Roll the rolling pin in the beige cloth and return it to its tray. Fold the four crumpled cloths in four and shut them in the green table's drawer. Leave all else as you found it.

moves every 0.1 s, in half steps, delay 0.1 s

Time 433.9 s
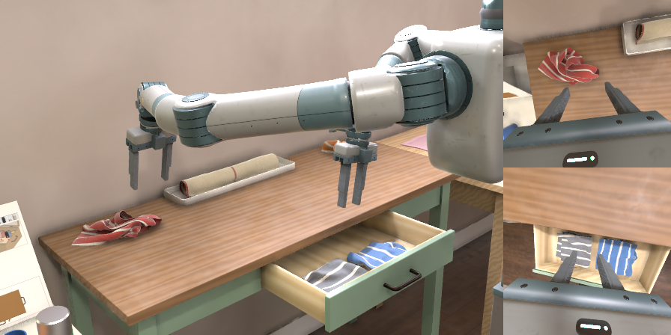C520 R558668634487599489576517563050e618569701 L419648640483597520577500564082e469578550

R536442570505476496500e556434524 L458480493508478512495
R542432583505472496500e572424527 L449478492509474514500
R545428586505468496500e572424521 L444478491509474516495
R546426588505468496500 L444478489509472516500
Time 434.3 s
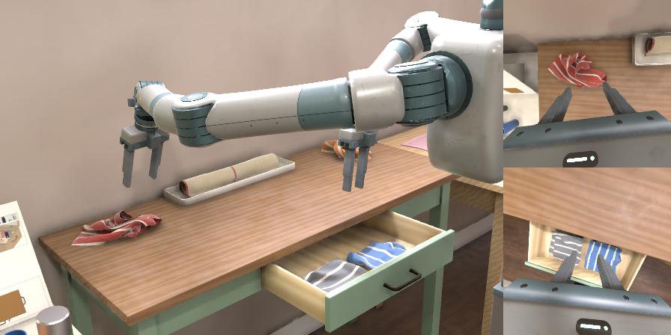C520 R563659646489599490567514573050e626560705 L412645639475594521568502573072e468578548

R546426588507468496500 L444478489509472516496
R544426589507470496500 L444476489509472516500
R544426589507468496497 L444476489509472516495
R544426589507468496500 L444476489509472516500
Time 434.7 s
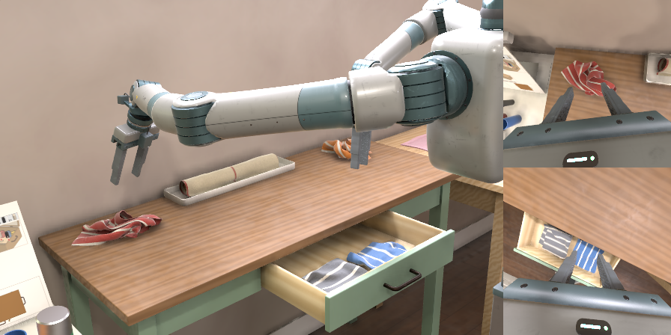C520 R570647660493599492554511584050e640549708 L402642637464591521556503583063e468577548

R544426591507468496500 L444476489509472516495
R544426591507468496500e572460502 L444476489510472518500
R544428589505470496500e567466499 L446476488510472518495
R544426589507470496500e569466498 L446476488509472516500
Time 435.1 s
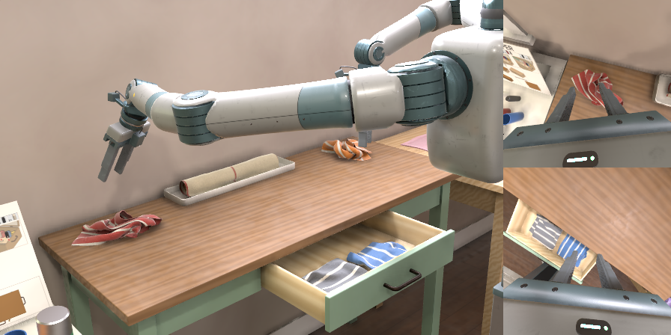C520 R577635675496600494538507592047e653542709 L393639635453586519542503591053e468577548

R544428589507470496500e562472497 L446476488509472516495
R544426589507468496500e559474495 L446476488509474516500
R541428587507468496500e553474493 L445476486508474516500
R538438576506472498500 L452478488507476515500
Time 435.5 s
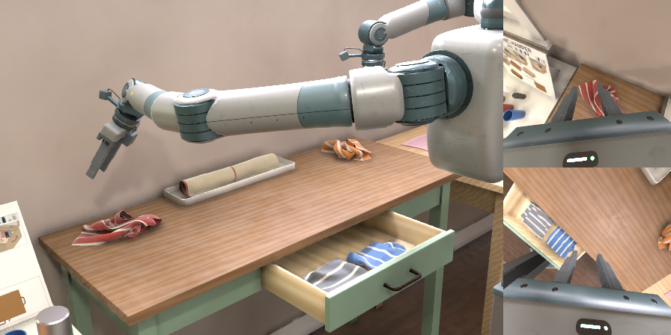C520 R583624689499600497522503598047e664537709 L384636633443581515527501596048e469577551

R530450560506480498500 L463482491506482513500
R520470536504488499500 L481488494504488507500
R510484518 L491492492501494504497
L499496496501498502500
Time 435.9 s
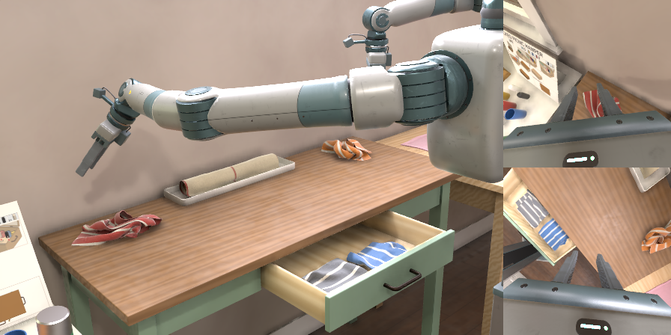C520 R587616699500600499511501599047e671534708 L378634632437577511518500598048e470576554

hold
hold
hold
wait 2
R503502497 L503500497
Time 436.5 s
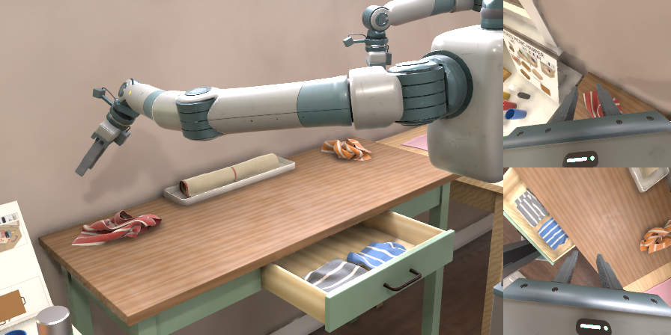C520 R587616699500600500510500599047e671534708 L377633632437577511517500599045e470577554

R501510497e494514500 L503510497e502510512
R502524499e494528500 L504524499e502524512
R502542499e494546500 L504540499e502542514
R502556499e494558502 L502554499e504556513
